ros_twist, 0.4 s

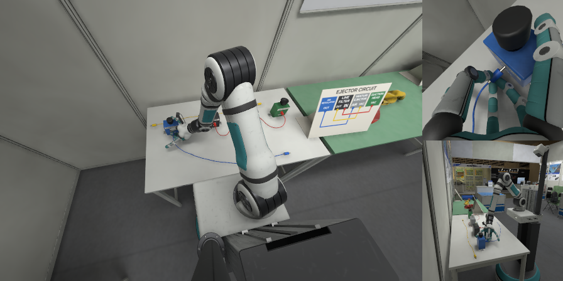R 521 298 47, 28 75 -60, -7 -61 -79, 9, tips 0 -12 144, 101 -39 136, 7 11 145, -7 11 145, -89 -29 145. Base. Camera 7 173 776, 50 -11 -86, -21 -98 0

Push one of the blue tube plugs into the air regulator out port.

twist: {linear: {x: 0.016, y: -0.004, z: 0.006}, angular: {x: -0.01, y: 0.12, z: 0.03}}
gripper: {position: 0.013}
thumb: {thumb_x: 0.000, thumb_y: 0.000, thumb_z: 0.000}
index: {index_x: 0.000, index_y: 0.000, index_z: 0.000}
middle: {middle_x: 0.000, middle_y: 0.000, middle_z: 0.000}
ring: {ring_x: 0.000, ring_y: 0.000, ring_z: 0.000}
little: {little_x: 0.000, little_y: 0.000, little_z: 0.000}
cmd_vel: {linear: {x: 0.000, y: 0.000}, angular: {z: 0.000}}
